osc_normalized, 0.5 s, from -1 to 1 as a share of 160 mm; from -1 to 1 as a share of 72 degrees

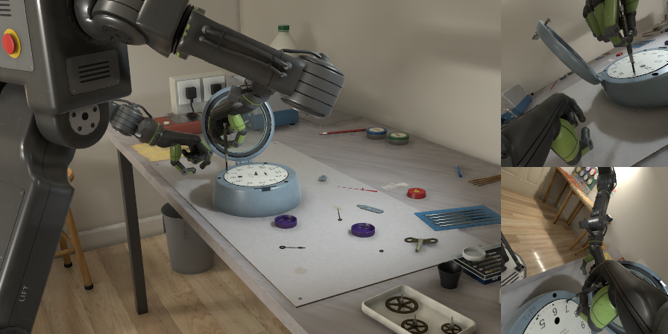R 403 -87 124, 4 11 -99, -5 99 11, 0, tips 17 35 106, 19 52 108, 7 45 63, -10 43 56, -22 41 51. L 449 45 25, 16 -34 -93, -83 47 -31, 3, tips 17 -34 107, 18 -60 107, 6 -43 74, -10 -40 66, -21 -39 59. Base. Camera -638 -989 554, 74 59 -33, 61 -79 -4

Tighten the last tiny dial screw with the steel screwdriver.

[-0.006, -0.001, -0.015, 0.000, 0.000, 0.000, 1.00, 0.000, 0.000, 0.000, 0.000, 0.000, 0.000, 0.000, 0.000, 0.000, 0.000, 0.000, 0.000, 0.000, 0.000, 0.000, 0.000, 0.000, 0.000, 0.000, 0.000, 0.000, 0.94, 0.000, 0.000, 0.000, 0.000, 0.000, 0.000, 0.000, 0.000, 0.000, 0.000, 0.000, 0.000, 0.000, 0.000, 0.000, 0.000, 0.000, 0.000]
